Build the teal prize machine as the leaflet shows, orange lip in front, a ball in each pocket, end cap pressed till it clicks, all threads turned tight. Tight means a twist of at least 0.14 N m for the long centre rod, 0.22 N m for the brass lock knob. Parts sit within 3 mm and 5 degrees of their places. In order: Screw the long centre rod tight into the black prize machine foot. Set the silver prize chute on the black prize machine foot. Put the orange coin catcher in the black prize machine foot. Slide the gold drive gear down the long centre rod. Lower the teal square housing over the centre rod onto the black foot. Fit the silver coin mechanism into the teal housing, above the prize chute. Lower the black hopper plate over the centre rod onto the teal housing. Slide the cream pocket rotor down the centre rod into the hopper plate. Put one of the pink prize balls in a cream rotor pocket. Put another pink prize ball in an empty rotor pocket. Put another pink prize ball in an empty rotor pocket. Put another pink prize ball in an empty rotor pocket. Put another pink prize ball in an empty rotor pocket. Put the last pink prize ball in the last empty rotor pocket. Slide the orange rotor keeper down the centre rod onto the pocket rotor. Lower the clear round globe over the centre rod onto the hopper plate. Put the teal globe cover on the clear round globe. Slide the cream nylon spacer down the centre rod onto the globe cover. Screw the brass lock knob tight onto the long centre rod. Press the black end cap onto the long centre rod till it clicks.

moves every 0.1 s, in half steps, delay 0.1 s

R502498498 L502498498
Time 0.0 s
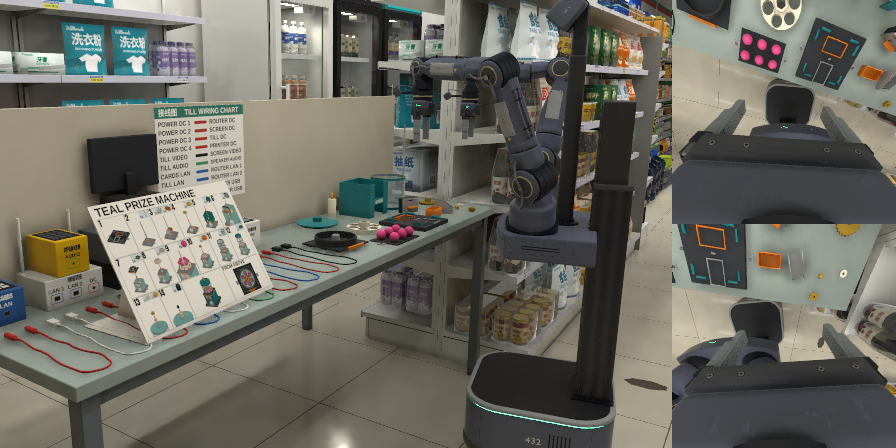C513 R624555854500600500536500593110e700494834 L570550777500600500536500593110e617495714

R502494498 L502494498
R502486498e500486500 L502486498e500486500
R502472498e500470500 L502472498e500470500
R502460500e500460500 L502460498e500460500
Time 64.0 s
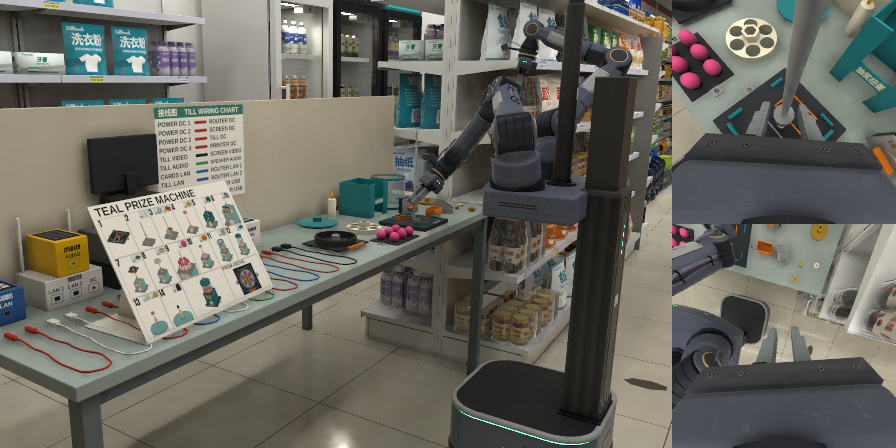C513 R668513856479598505525500597019e743486818 L568611819432571482475500597040e637513784

L502498494500462500500
L502498494500464500500
L502498494500466500500
L504500494500468500500
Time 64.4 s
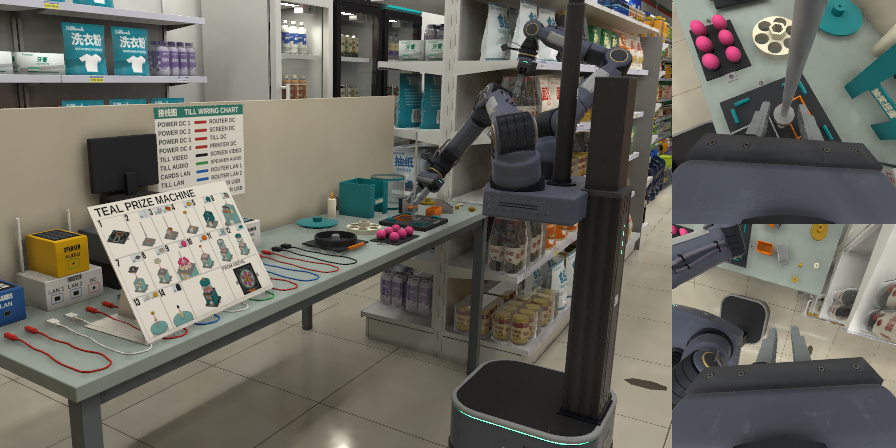C513 R668513856479598505525500597019e743486818 L569611818439571464449500586040e631518786

L502500494500474500500
L502498494500482500500
L500498496
hold
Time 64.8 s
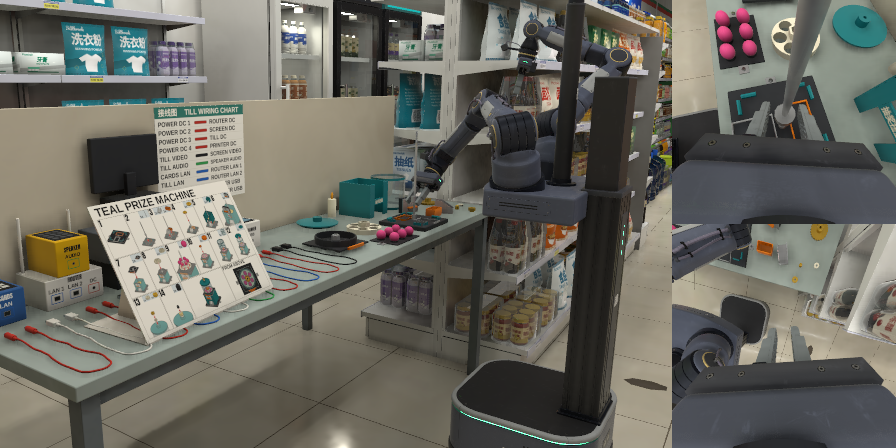C513 R668513856479598505525500597019e743486818 L569611817445571456438501578040e627522787

hold
L500498498502500500460
hold
hold
hold
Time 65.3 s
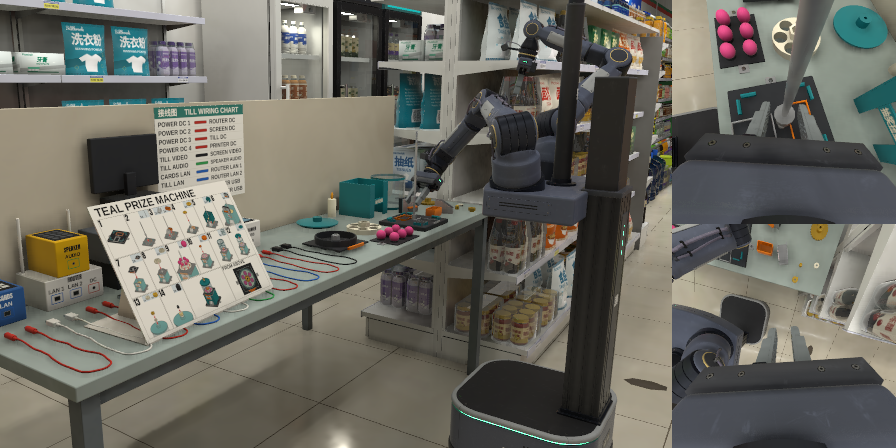C513 R668513856479598505525500597019e743486818 L569611817445571456438500578027e627522787

hold
hold
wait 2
L500498498500508500500
L500498500500518500500
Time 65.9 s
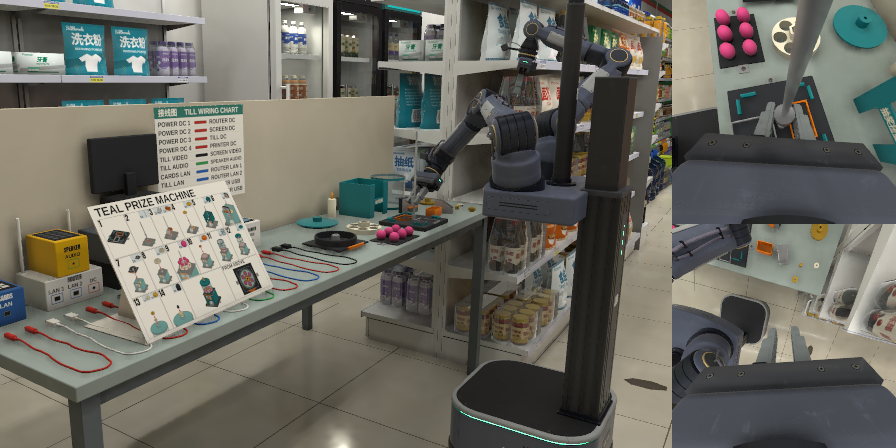C513 R668513856479598505525500597019e743486818 L569611817444571457439500579026e628521786

L498498500500528500500
L500498500500534500500
L500498502500538500500
L500498502500540500500
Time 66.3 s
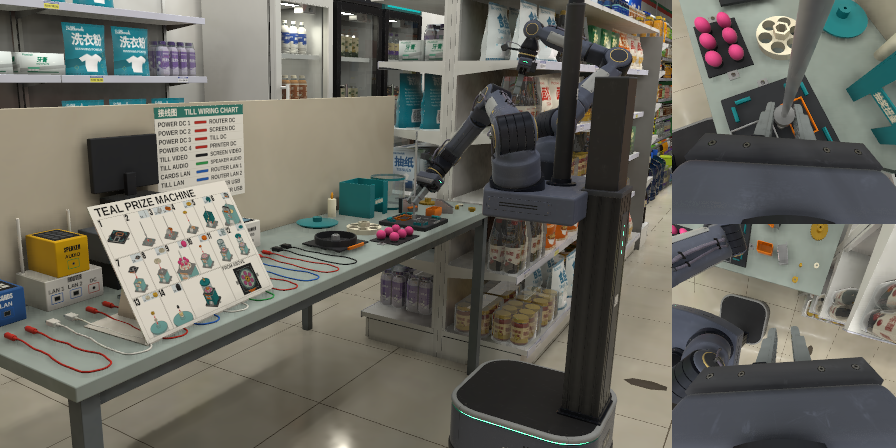C513 R668513856479598505525500597019e743486818 L568611818436571470458500591026e633516785

L498498502500540500500
L498498502500538500500
L500498502500538502500
L502498504500540502500
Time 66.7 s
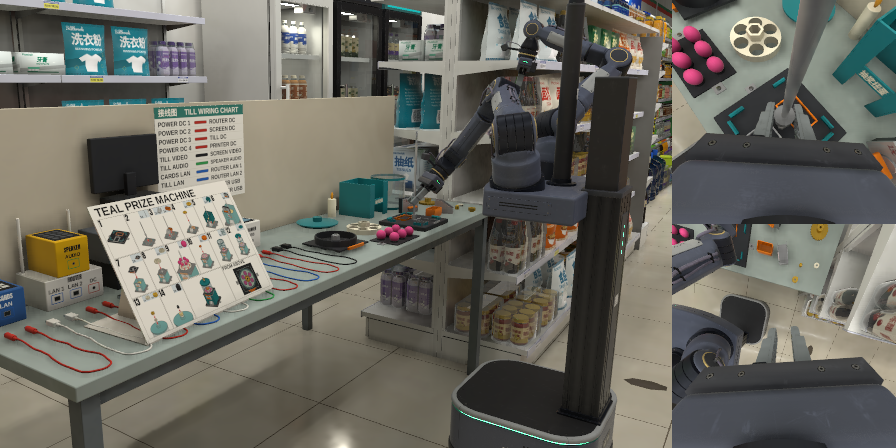C513 R668513856479598505525500597019e743486818 L568611819430571489484500599026e639511783

L502498504500540500500
L502498504500540500500
L502498504500540500500
L502498502500540500500
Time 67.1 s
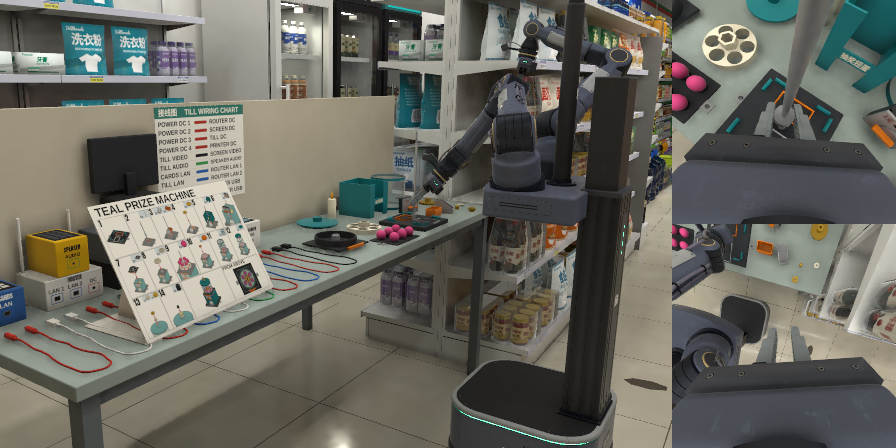C513 R668513856479598505525500597019e743486818 L568611820430571508512500599026e646509781

L502498502500540500500
L502498502500538500500
L502498502500536500500
L502498502500534500500
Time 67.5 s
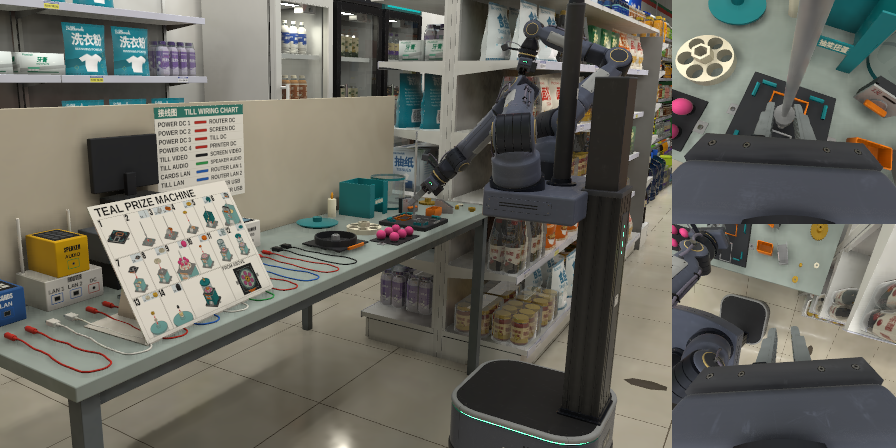C513 R668513856479598505525500597019e743486818 L568611821435571527538500592026e654513780

L502498500500528500500
L502498500500522502500e534538496
hold
hold
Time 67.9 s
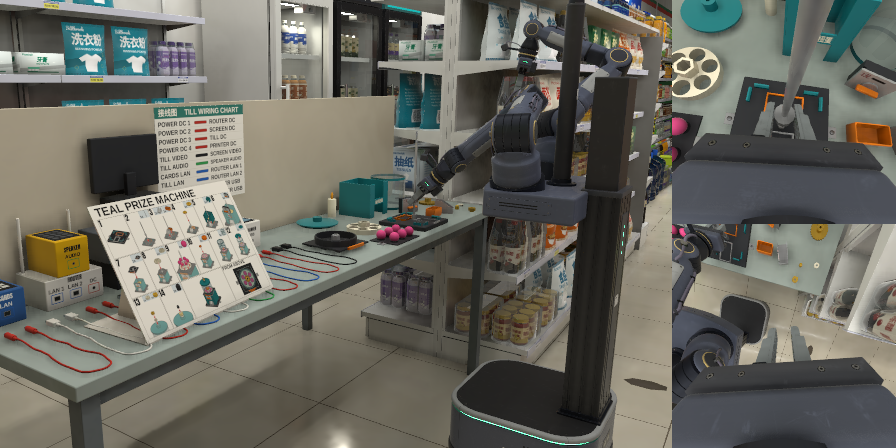C513 R668513856479598505525500597019e743486818 L569611821439571537552500586026e660519779

L500498498500502500500
hold
hold
L500498498500500500515
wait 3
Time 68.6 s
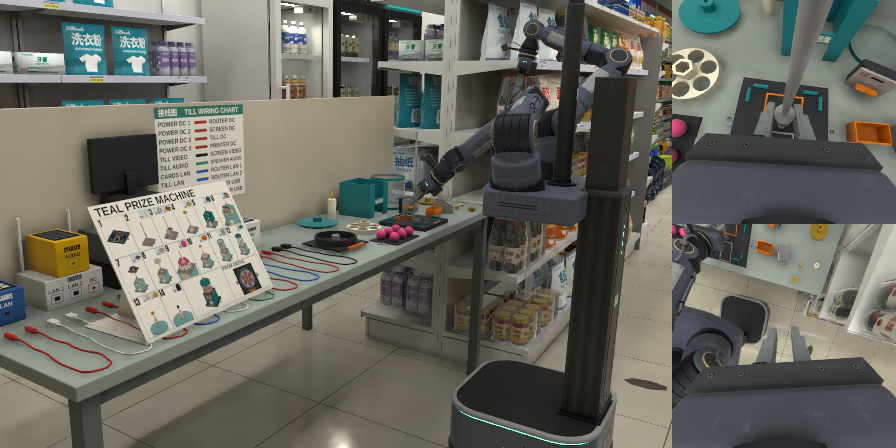C513 R668513856479598505525500597019e743486818 L569611821440571537552500586037e660519779

hold
hold
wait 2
L500498498500492500500
L500500496500484500500
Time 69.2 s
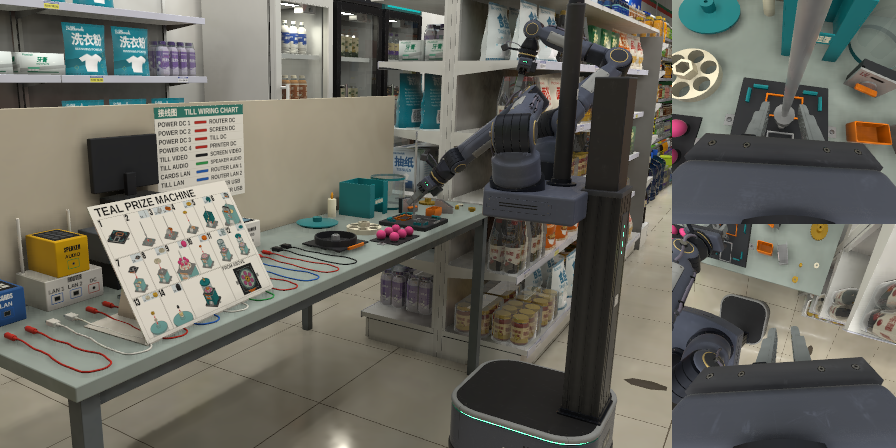C513 R668513856479598505525500597019e743486818 L569611821439571535550500587041e659518779

L498500496500476500500
L498500494500468500500
L498498494500464500500e446462506
L498498494500464500500
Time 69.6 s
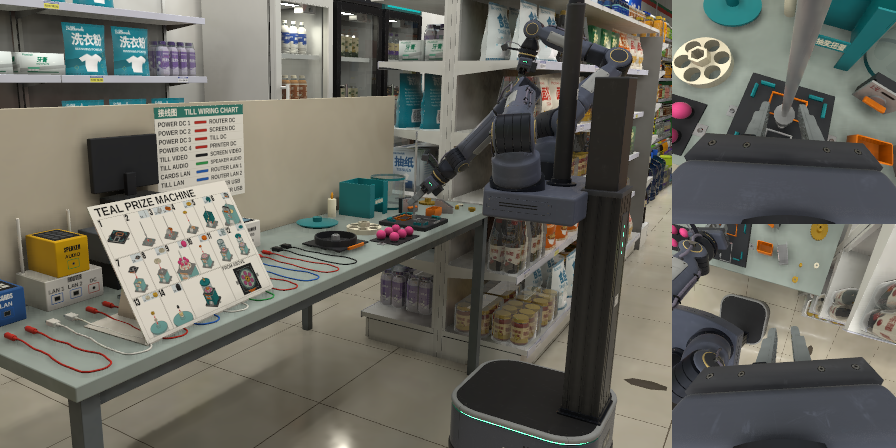C513 R668513856479598505525500597019e743486818 L568611821433571521530500595041e650510780

L498498494500462500500
L500498492500462500500
L500498494500464500500
L502498494500464500500
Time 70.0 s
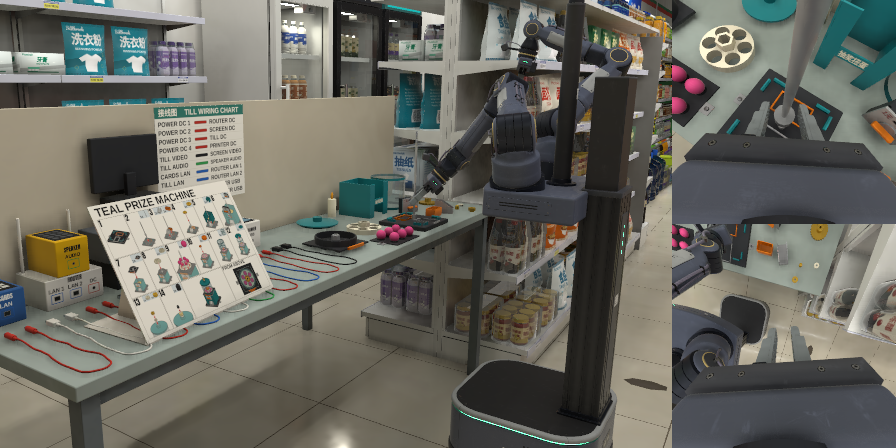C513 R668513856479598505525500597019e743486818 L568611820429571501502500600041e642509782

L500500492500464500500
L500500492502464500500e468514510
L500500492500462500500
L502498494500462500500
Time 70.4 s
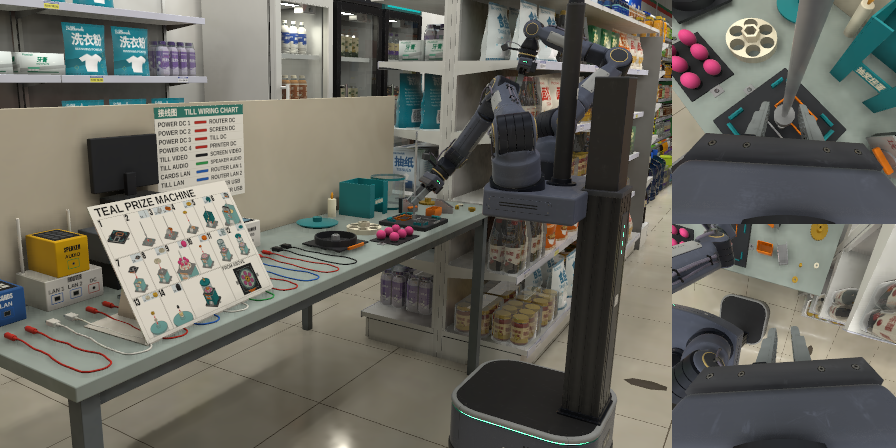C513 R668513856479598505525500597019e743486818 L568611819432571482475500597041e635512784

L502498494500464500500
L504498494500464500500
L502500494500466500500
L502500494500468500500
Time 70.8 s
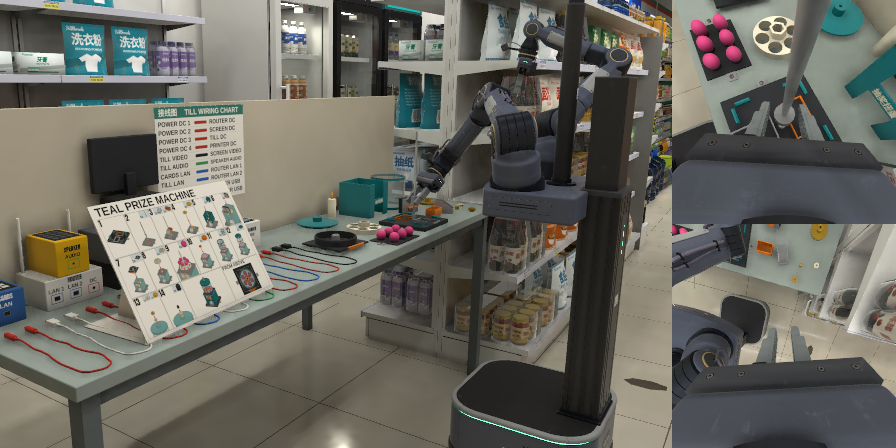C513 R668513856479598505525500597019e743486818 L569611818439571464450500586041e629518786

L502500494500474500500
L502498496500482500500
hold
hold
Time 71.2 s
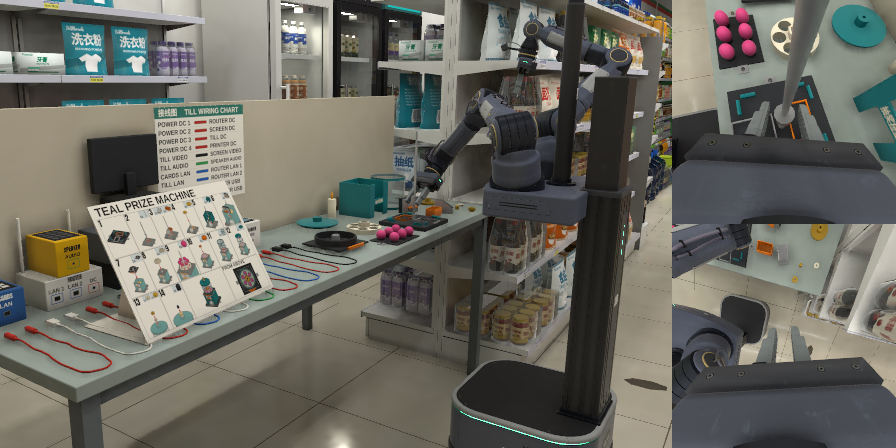C513 R668513856479598505525500597019e743486818 L569611817445571456438501578041e626521787

hold
L500498498502500500460
hold
hold
hold
